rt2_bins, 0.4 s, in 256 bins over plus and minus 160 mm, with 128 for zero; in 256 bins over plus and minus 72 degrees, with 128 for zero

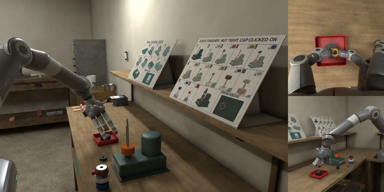R 578 494 81, 43 -6 -90, -8 -100 3, 15, tips 0 -23 158, 30 111 168, 0 15 160, -30 111 168. Camera 264 -660 543, 42 88 -23, 90 -43 0

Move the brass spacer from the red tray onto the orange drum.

0 132 69 187 128 128 128 255 128 128 128 128 129 127 128 128 128 128 128 128
